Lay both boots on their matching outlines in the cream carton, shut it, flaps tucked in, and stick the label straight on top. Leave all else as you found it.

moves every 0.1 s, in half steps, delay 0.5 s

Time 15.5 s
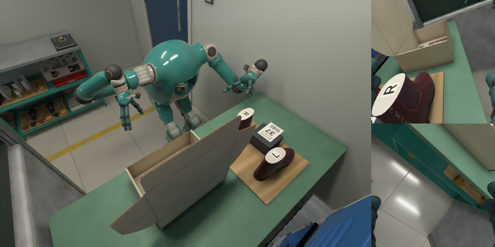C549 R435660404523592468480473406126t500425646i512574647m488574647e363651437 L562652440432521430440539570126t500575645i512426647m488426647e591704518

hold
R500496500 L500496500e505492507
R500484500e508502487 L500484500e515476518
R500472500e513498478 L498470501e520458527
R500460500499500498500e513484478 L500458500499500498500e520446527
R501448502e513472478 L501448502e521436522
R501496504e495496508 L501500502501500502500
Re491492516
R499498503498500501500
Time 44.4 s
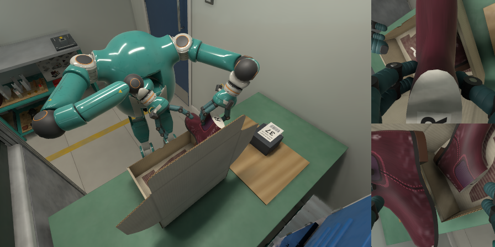C549 R489639377568569476427560467123t500430645i512569646m488569647e387607349 L519634372449585486586552504043t500533645i512475646m488471646e566620443

hold
R499502498506506500500t500498500i500502500m500502500 L503498503
R500506494515518499500 L508496505
R500512489530534500500 L519494510
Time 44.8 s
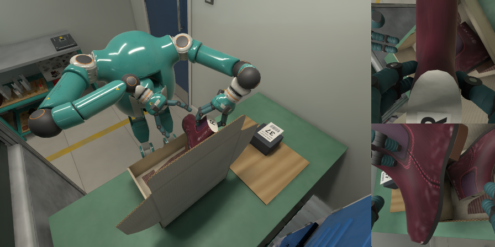C549 R489637379573564476434556450123t500430645i512569646m488569647e386606349 L516635370443581488582557493043t500533645i512475646m488471646e565622442

R500518483546554503500 L527492516
R500524481556570503500 L535490519
R498526482558578502500 L537490521e514488527
R502528482558580502500 L537490521
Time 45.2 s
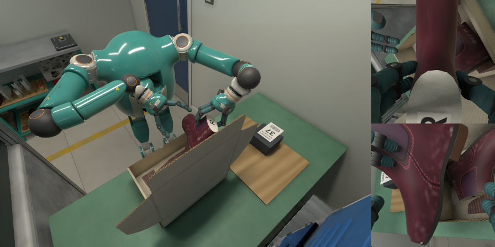C549 R489638379572565476432558454125t500429645i512570646m488570647e387607349 L516635370443581488582557493043t500533645i512475646m488471646e565622442

R510532480556584503500 L538490522
R518538479553586504500 L540490522
R527540480549588506500 L540490522
R530542478545590507500 L535490521
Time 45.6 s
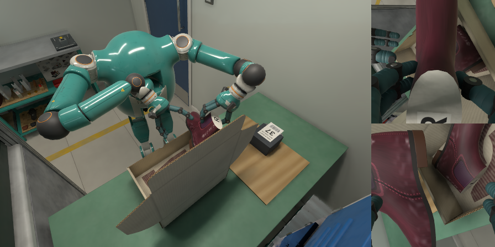C549 R489642375559576473423563508126t500428645i512571646m488571647e394612350 L522633374443581488582557493043t500533645i512475646m488471646e568620447

R529544479541592508500 L530490517
R527544480538592510500 L524492513
R526542478532594512500 L519494510
R523544481529592515500e553502523 L514496510
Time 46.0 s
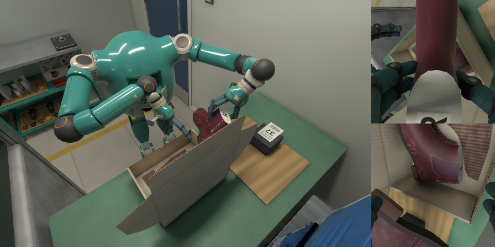C549 R491650371540589476449543574126t500428645i512571646m488571647e405619352 L531632378443581488582557493043t500533645i512475646m488471646e570619452

R518546485525588516500e546494522 L512496509
R511552490518574515500e535508521 L510496505
R505560496510550511500 L507496502
R502566499506526506500 L503496501
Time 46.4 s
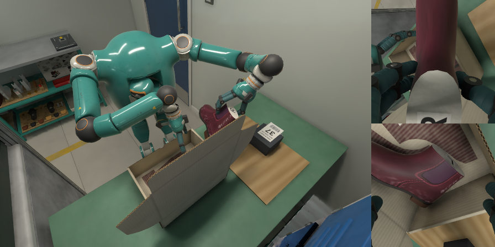C549 R497660366519597486509512599126t500428645i512571646m488571647e418624357 L537630382443581488582557493043t500533645i512475646m488471646e571618455

R500562500503510501500
R498558501
R498552501
R500544500
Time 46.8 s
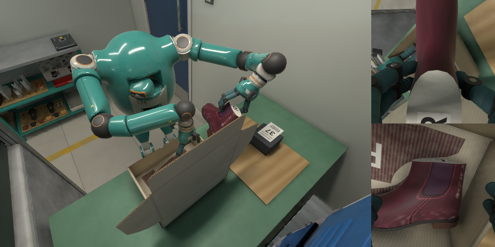C549 R500669364503600497560501580126t500428645i512571646m488571647e425624361 L539630383443581488582557493043t500533645i512475646m488471646e572617456

R500536500
R500526500t500509500i500491500m500492500
R500514500t500513500i500487500m500489500
Rt500512500i500488500m500489500
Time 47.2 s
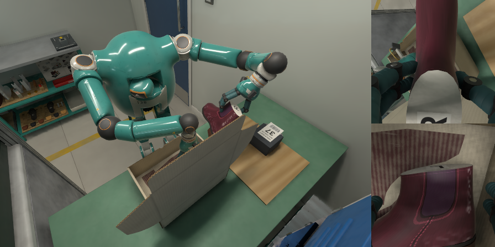C549 R501684364499600500569500572126t500428645i512571646m488571647e426633364 L540630383443581488582557493043t500533645i512475646m488471646e572617456

R497502499t500506500i500499500m500501500
Rt500507503i500492503m500492503
R499500498t500517504i500483504m500483504
R502500495500504500500t500525503i500474503m500473504
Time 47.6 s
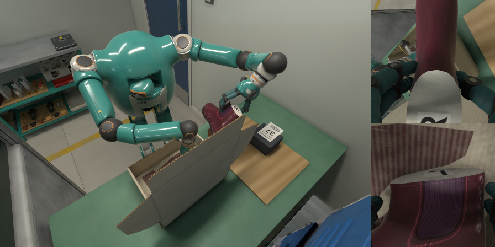C549 R501691364500600500569500572119t500432646i512567647m488568647e426635365 L540630383443581488582557493043t500533645i512475646m488471646e572617456

R505502490498510501500t500526502m500475503
R507502483498514501500t500527501i500475501m500475502
R507502478498516501500i500476502
R507500478498516501500
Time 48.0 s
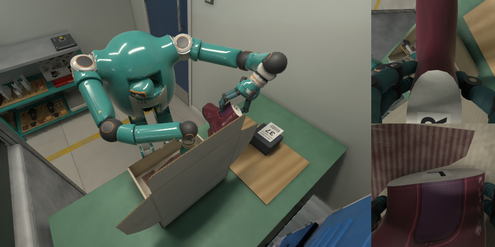C549 R501691363500600500569500572113t500437645i512566646m488568646e425636365 L540630383443581488582557493043t500533645i512475646m488471646e572617456

R508500480498516501500
R507500483498514501500
R504498488498510501500
R504498492498508501500
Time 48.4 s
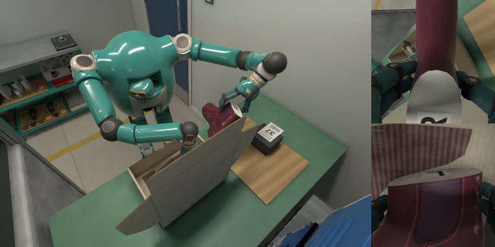C549 R502691362500600501573499569107t500439647i512562647m488564647e426635365 L539630383443581488582557493043t500533645i512475646m488471646e572617456

hold
R499500498
hold
hold
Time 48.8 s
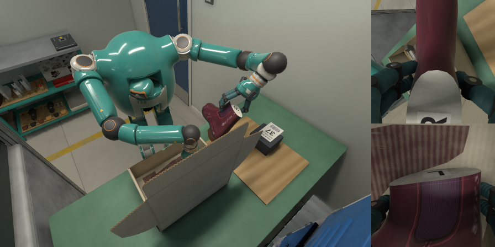C549 R503691358500600501580499561103t500441647i512560647m488562647e428634366 L540630383443581488582557493043t500533645i512475646m488471646e572617456

R500496500
R500492500
R500488500
R499484498
R501484496498502501500
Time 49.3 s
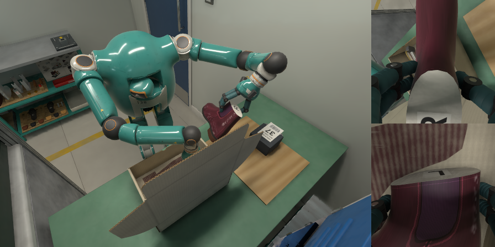C549 R504691357501600500581499559101t500443647i512560647m488562647e429634366 L540630383443581488582557493043t500533645i512475646m488471646e572617456

R501486491498506501500
R502490487498508501500
R502492482498510501500
R503496480499510503500
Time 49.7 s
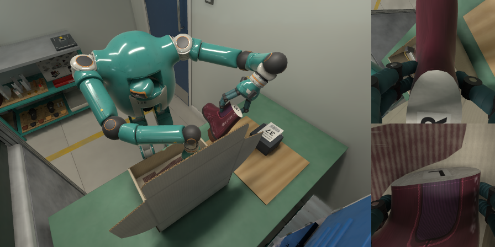C549 R504689357500600500581499559100t500443647i512560647m488561647e429634366 L540630383443581488582557493043t500533645i512475646m488471646e572617456

R504496482499510503500
R503496486
R501498491498504501500
R501498496
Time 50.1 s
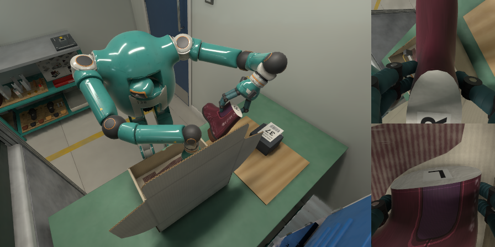C549 R504687354501600500584499555100t500443647i512560647m488560648e429632366 L540630383443581488582557493043t500533645i512475646m488471646e572617456

R499498498496502501500
hold
hold
R500502500
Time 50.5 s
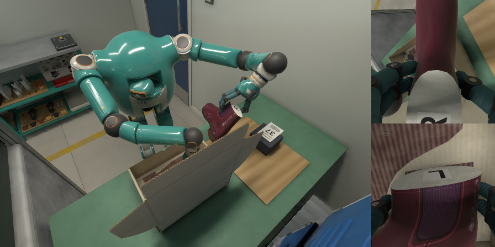C549 R505687351500600501586500551100t500443647i512559647m488560648e431630367 L540630383443581488582557493043t500533645i512475646m488471646e572617456

R500504500
R499508503
R499512503
R499514503
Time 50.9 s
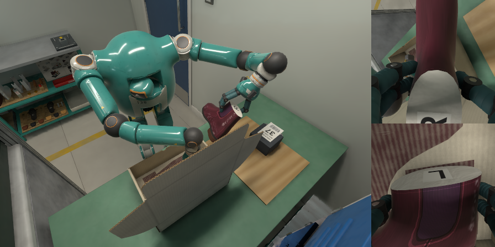C549 R505687351500600500586500550100t500443647i512559647m488560648e431630367 L540630383443581488582557493043t500533645i512475646m488471646e572617456

R499516503500500500500t500515501i500484501m500485502
R499512503t500505501i500495501m500495501
R501506502t500499500i500501500m500501500
R501504502501500502500t500498500i500503500m500502500
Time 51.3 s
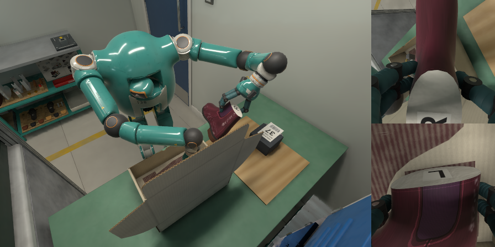C549 R505688351500600500586500550100t500443647i512559648m488560648e431631367 L540630383443581488582557493043t500533645i512475646m488471646e572617456

Rt500498500i500504500m500503500
R501498502t500498500i500504500m500504500
R500490500t500493500i500510500m500509500
R500472500t500491499i500507499
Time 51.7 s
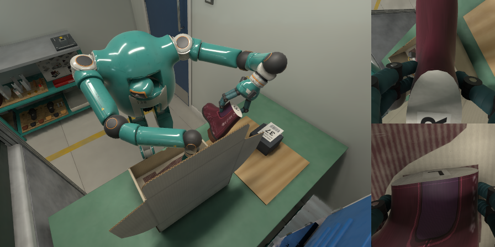C549 R505691352501600500587499550102t500441647i512559648m488561647e430633367 L539630383443581488582557493043t500533645i512475646m488471646e572617456

R500454500t500489498m500504499
R500440500t500495499
R500432500m500499500e500460487
R500428500499496498500t500501500
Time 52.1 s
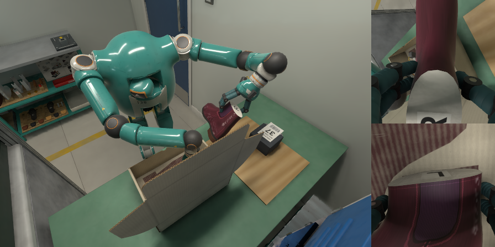C549 R505690352500600500586500550113t500436647i512566648m488567647e431632367 L540630383443581488582557493043t500533645i512475646m488471646e572617456

R499428503497486499500t500503500m500499500 L500498500
R498432507494462494500t500506501i500497501m500496501 L496498499
R497438514490438491500t500501500i500499500m500498500 L493498498
R488446519487418488500 L492498496
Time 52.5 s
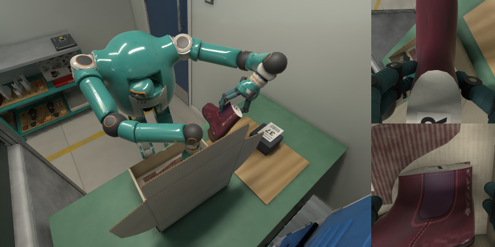C549 R505678352500600500586500550126t500427645i512570647m488571647e431626365 L540630383443581488582557493043t500533645i512475646m488471646e572617456

R484448525483404489500 L492498495
R477454532480400490500 L490498495
R471456538476400492500 L490498497
R467458539472400493500 L488498496
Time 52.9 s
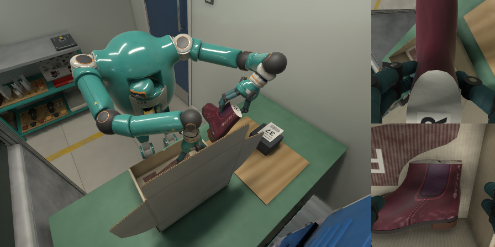C549 R504663353505600495570500572120t500432646i512569647m488568647e427620361 L539630383443581488582557493043t500533645i512475646m488471646e572617456

R469458539466402495500 L480498492
R475458537462404495500 L473498489501502502500
R479456537457406494500 L469498484
R479458537451408494500 L466498483
